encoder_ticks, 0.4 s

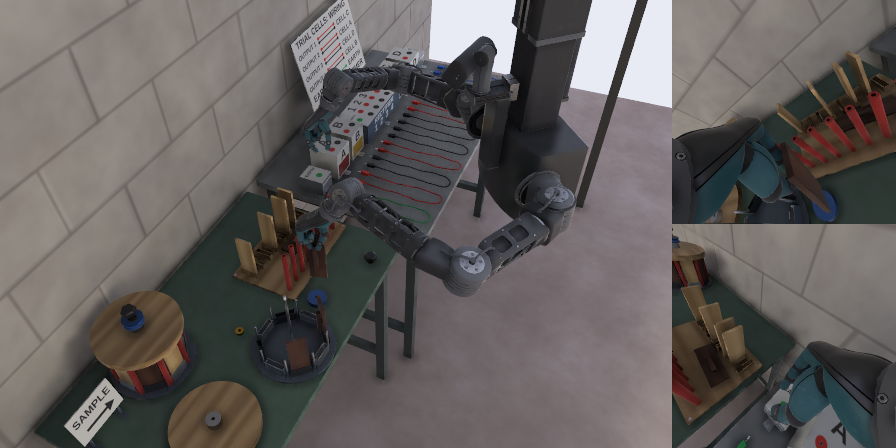R joints 64 68 -44 109 75 -89 60, 534 -328 199, -11 34 -94, 92 -32 -22, 13, tips 15 27 125, 15 66 126, 6 43 74, -10 40 66. L joints 89 29 -74 84 63 -76 24, 661 88 197, 7 14 -99, -89 45 0, 3, tips 15 -31 124, 17 -54 125, 7 -43 68, -10 -41 60. Torso joints 224. Base. Camera 815 1233 1434, -14 -69 -71, -97 25 -6
2782,2821,1553,3287,2906,1039,2736,13,15,27,125,15,66,126,6,43,74,-10,40,66,3056,2375,1211,3002,2766,1185,2323,3,15,-31,124,17,-54,125,7,-43,68,-10,-41,60,224,0,0,2048

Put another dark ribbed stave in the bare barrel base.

2781,2821,1553,3287,2906,1040,2735,13,15,27,125,15,66,125,6,43,73,-10,40,65,3073,2331,1272,2761,2781,1194,2403,0,15,-35,123,17,-51,124,6,-43,68,-10,-41,60,224,0,0,2048
